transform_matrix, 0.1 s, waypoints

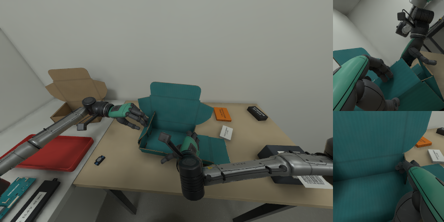R 441 15 44, 39 47 -79, 81 -59 5, 96, tips 15 -36 106, 21 129 107, 6 130 109, -12 133 103, -30 124 85. L 482 166 111, 2 -69 -72, 11 72 -69, 41, tips 15 -19 124, 24 -76 125, 6 -75 125, -10 -40 66, -21 -39 60. Base. Head 7 29. Camera 171 11 454, 77 11 -63, 12 -99 -2
right matrix: 0.444 0.807 0.390 0.441 0.657 -0.589 0.470 0.015 0.609 0.048 -0.792 0.044; gripper: 0.096; thumb: 0.015 -0.036 0.106; index: 0.021 0.129 0.107; middle: 0.006 0.130 0.109; ring: -0.012 0.133 0.103; little: -0.030 0.124 0.085
left matrix: -0.994 0.112 0.017 0.482 0.069 0.717 -0.694 0.166 -0.090 -0.688 -0.720 0.111; gripper: 0.041; thumb: 0.015 -0.019 0.124; index: 0.024 -0.076 0.125; middle: 0.006 -0.075 0.125; ring: -0.010 -0.040 0.066; little: -0.021 -0.039 0.060
base: 0.000 0.000 0.000
head: 0.122 0.497

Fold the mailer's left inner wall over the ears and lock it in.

right matrix: 0.455 0.805 0.381 0.442 0.641 -0.593 0.487 0.015 0.618 0.023 -0.786 0.042; index: 0.022 0.130 0.107; middle: -0.020 0.145 0.093; ring: 0.003 0.100 0.115; little: -0.030 0.124 0.084
left matrix: -0.994 0.102 0.038 0.481 0.066 0.840 -0.539 0.147 -0.087 -0.533 -0.841 0.096; thumb: 0.015 -0.020 0.124; index: 0.024 -0.075 0.125; middle: 0.007 -0.074 0.125; ring: -0.010 -0.041 0.066
head: 0.125 0.498
